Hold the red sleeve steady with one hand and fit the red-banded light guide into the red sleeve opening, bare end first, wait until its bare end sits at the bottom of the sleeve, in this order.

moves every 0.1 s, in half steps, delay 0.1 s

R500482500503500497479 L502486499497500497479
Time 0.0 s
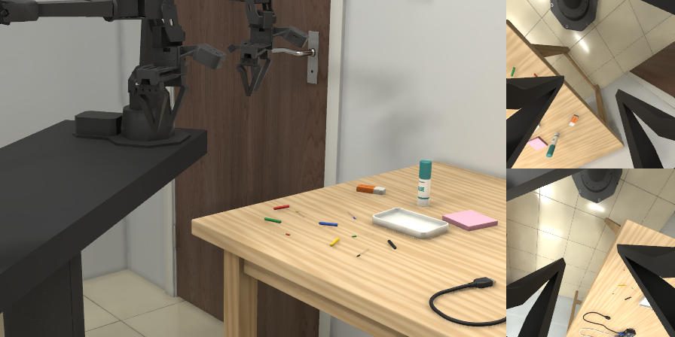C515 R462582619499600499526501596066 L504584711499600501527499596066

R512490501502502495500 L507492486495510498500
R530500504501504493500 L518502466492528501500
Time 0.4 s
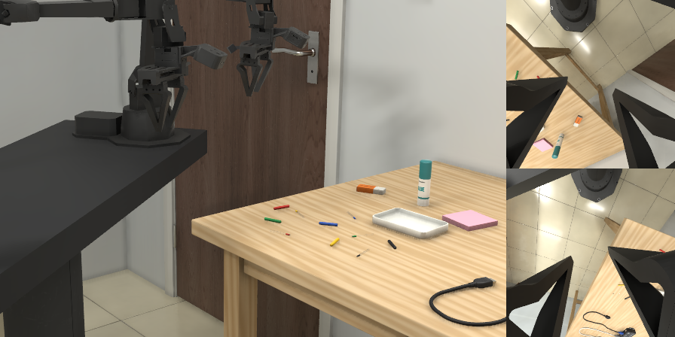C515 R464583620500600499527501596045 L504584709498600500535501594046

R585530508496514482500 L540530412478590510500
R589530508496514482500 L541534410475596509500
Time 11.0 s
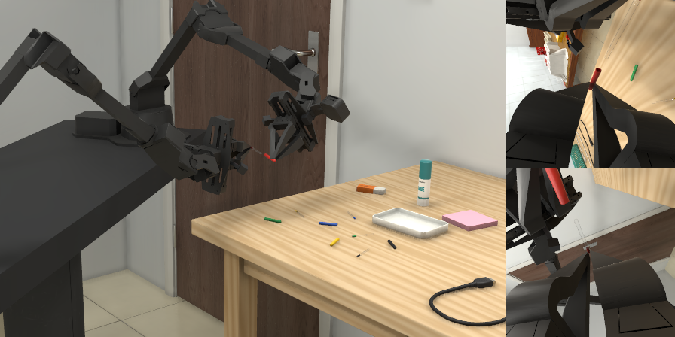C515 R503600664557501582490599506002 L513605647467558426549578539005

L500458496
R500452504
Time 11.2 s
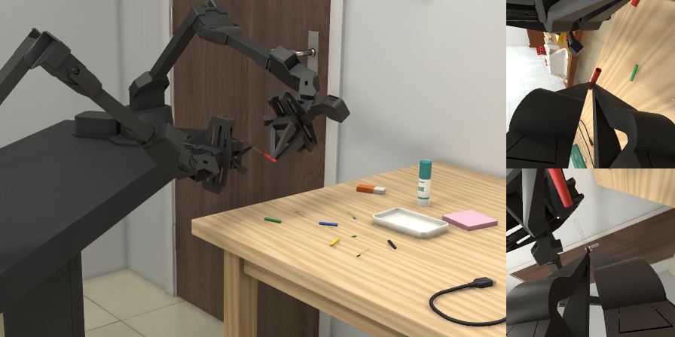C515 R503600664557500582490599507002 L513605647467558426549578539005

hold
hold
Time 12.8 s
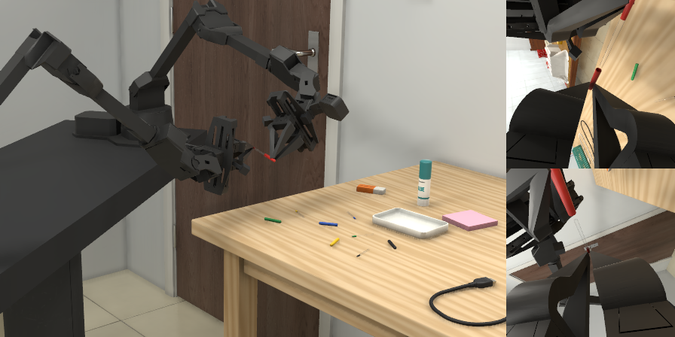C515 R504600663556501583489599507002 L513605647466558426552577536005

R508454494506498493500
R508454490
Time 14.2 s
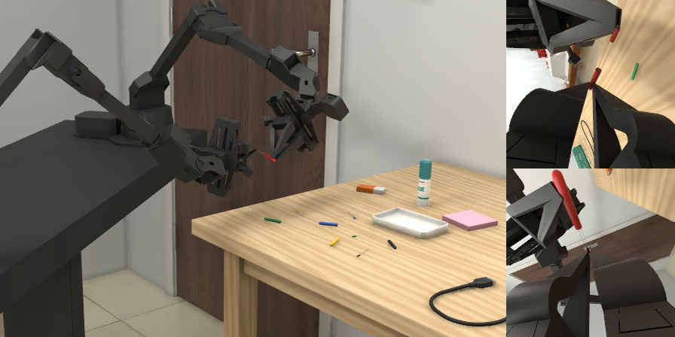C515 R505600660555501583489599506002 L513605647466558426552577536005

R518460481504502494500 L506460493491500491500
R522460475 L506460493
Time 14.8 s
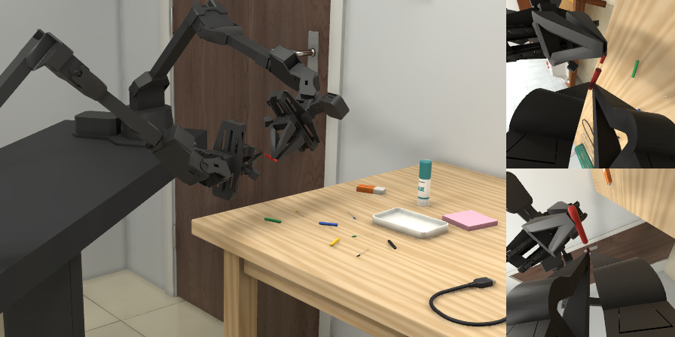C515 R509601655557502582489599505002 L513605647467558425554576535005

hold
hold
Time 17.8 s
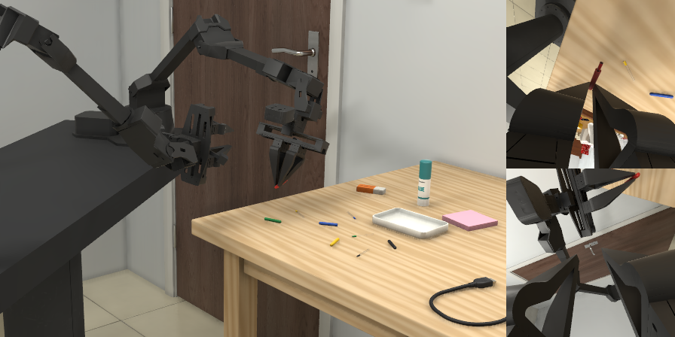C515 R494592652557503582489599504030 L515622660471591470578505438005

R479420498 L504524505464574494500
R482428499 L501532506476552500500
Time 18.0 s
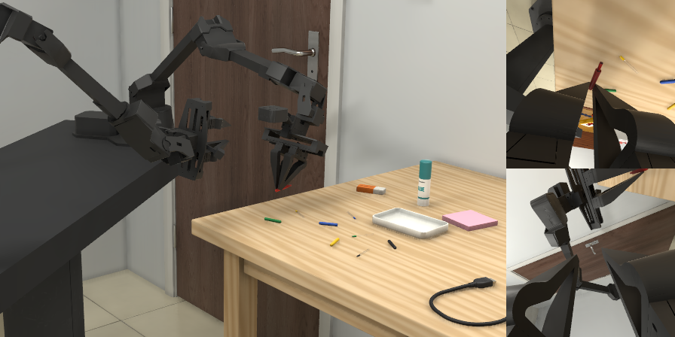C515 R492590652557503582489599504030 L515625661467589468562495422005

R485434500506498493500 L502530504483530501500
R487440499 L502528499492512501500
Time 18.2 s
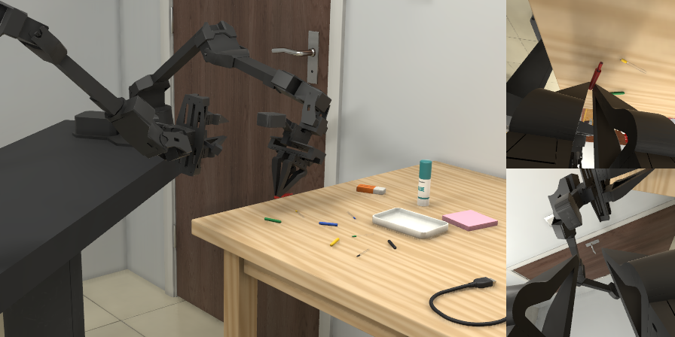C515 R491588652557503582489599504030 L515629662461586468548490413005

R491446500 L503524497
R493448499 L505522496
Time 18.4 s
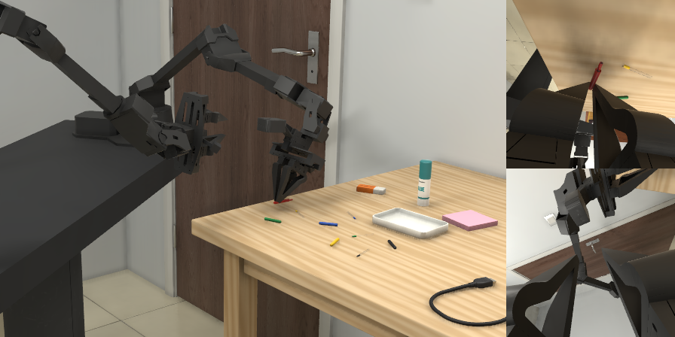C515 R491587652557503582489599504030 L514632662460586469547490412005

L506514495
L506506495
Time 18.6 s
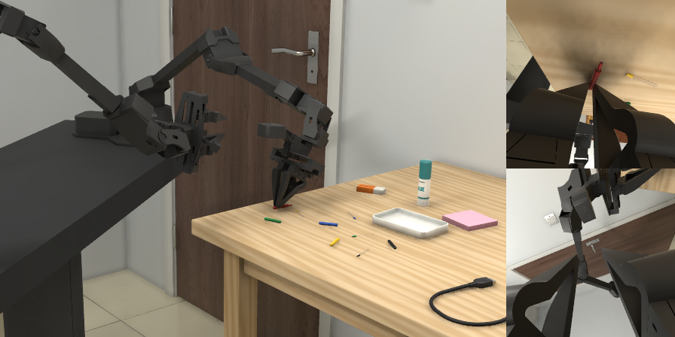C515 R490587652557503582489599504030 L514634662459586469547490412005

hold
hold
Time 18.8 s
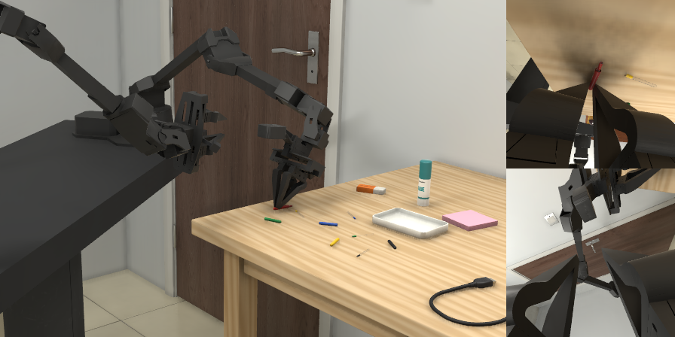C515 R490587652557503582489599504030 L515634662459586468547490412005

L505502496497500499513
hold
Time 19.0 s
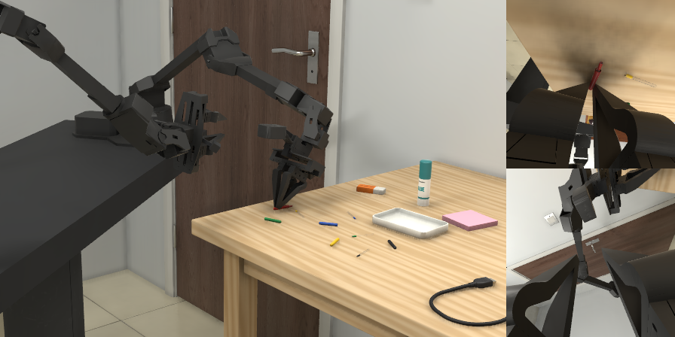C515 R490587652557503582489599504030 L515634662459586468547490412005

hold
hold
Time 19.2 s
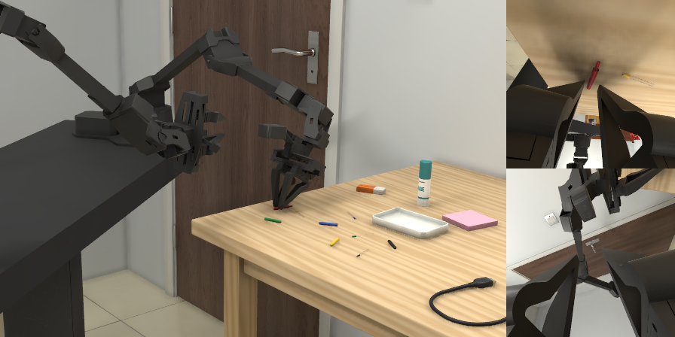C515 R490587652557503582489599504030 L515634661460585467547488412018

L502496499499500498500
L507452497498500495500
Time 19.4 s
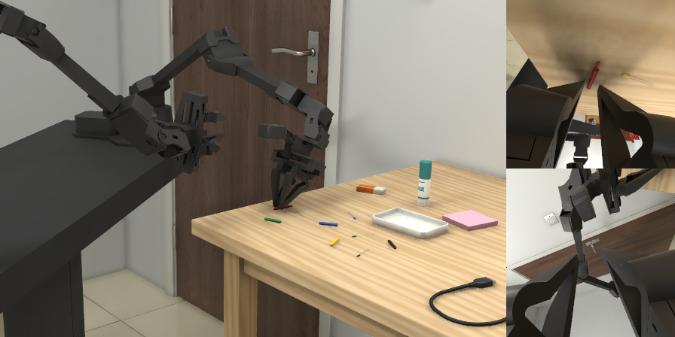C515 R490587652557503582489599504030 L515634661460585467547488413018

L509402496494500492500
L502370505
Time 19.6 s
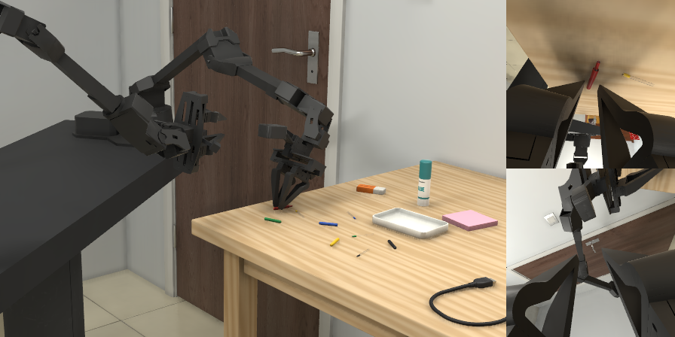C515 R490587652557503582489599504030 L515634662460585467547489413018

L495344513494500492514
L487338525
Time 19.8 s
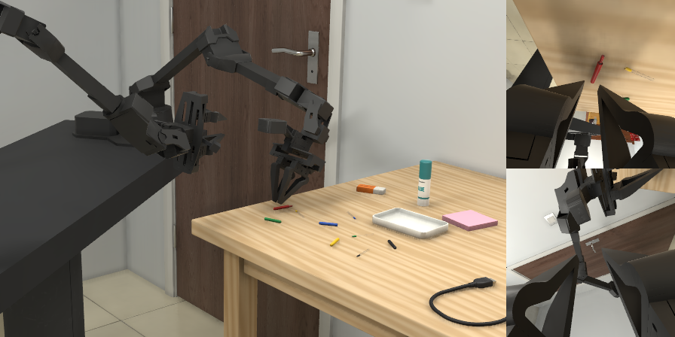C515 R490587652557503582489599504030 L514629663459586469547490412018

L480354538492502493500
L478376538
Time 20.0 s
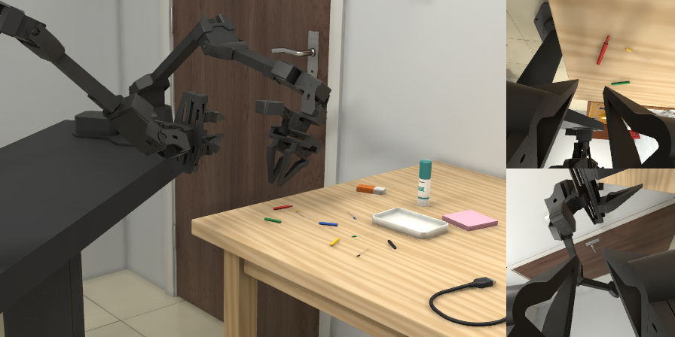C515 R490587652557503582489599504030 L513620665460586469547490412032

L482396532490500493500
L487418521
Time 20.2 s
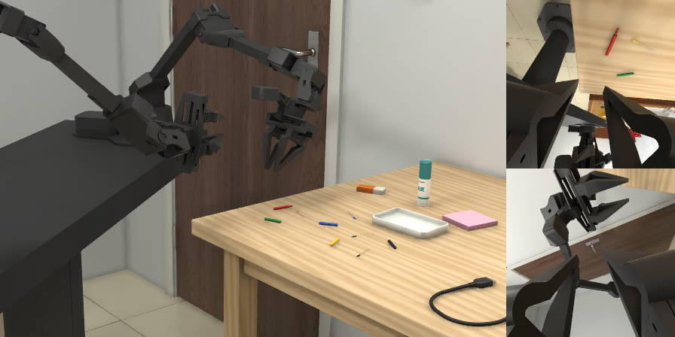C515 R490587652557503582489599504030 L511614668460586469546490412032

L495434509490498493500
hold
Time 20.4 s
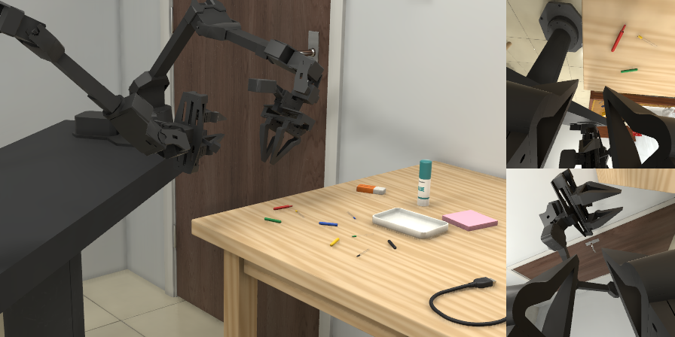C515 R490587652557503582489599504030 L509612670459586469546490412032

hold
hold
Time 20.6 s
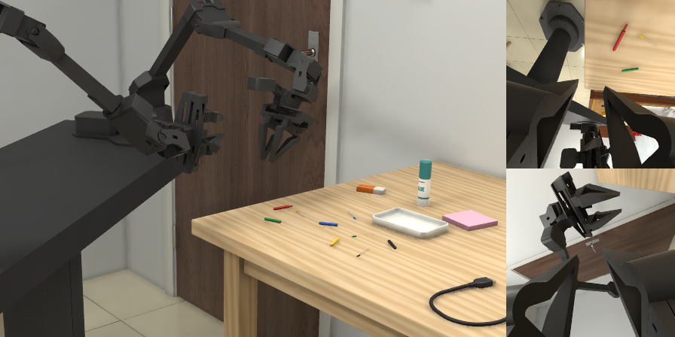C515 R490587652557503582489599504030 L509611670460586468547490412032

hold
hold
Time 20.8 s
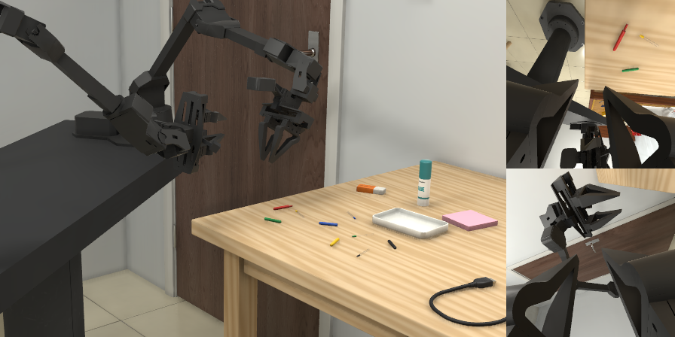C515 R490587652557503582489599504030 L509611670459586468547490412032

hold
hold
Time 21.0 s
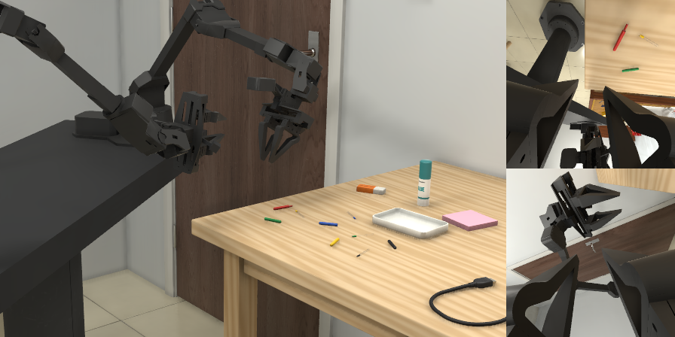C515 R490587652557503582489599504030 L509611670459586468547490412032

hold
hold
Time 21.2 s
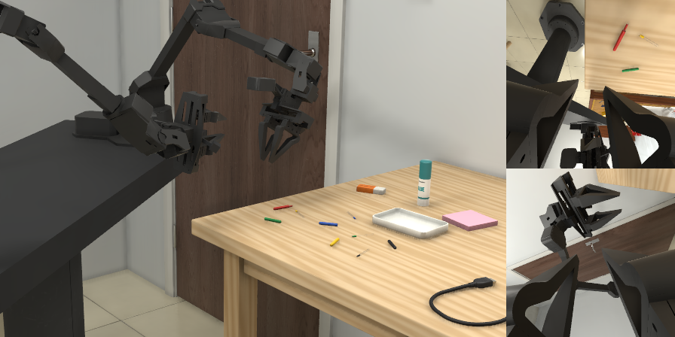C515 R490587652557503582489599504030 L509611670459586468547490412032

hold
hold
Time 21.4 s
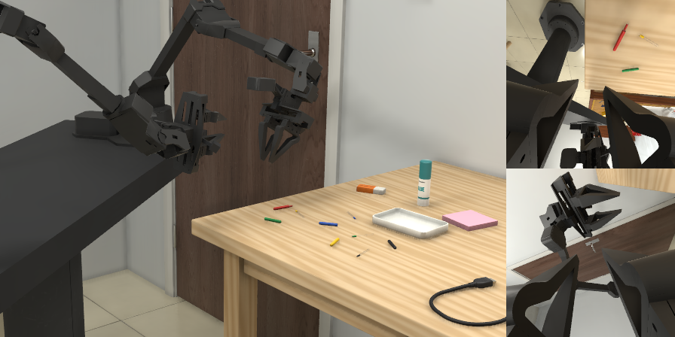C515 R490587652557503582489599504030 L509611670459586468547490412032

hold
hold
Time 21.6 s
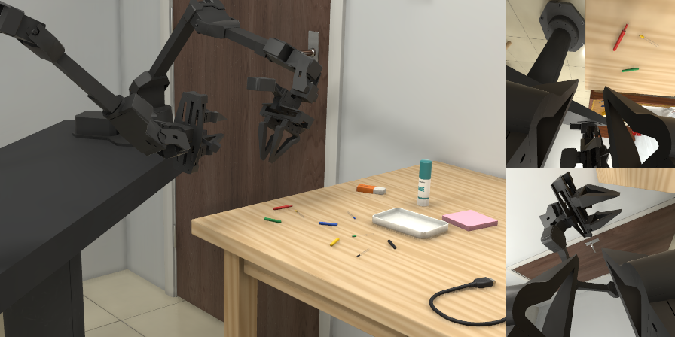C515 R490587652557503582489599504030 L509611670459586468547490412032

hold
hold
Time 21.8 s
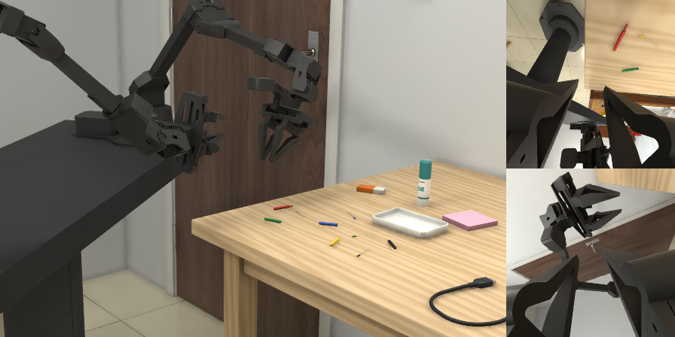C515 R490587652557503582489599504030 L509611670459586468547490412032

done
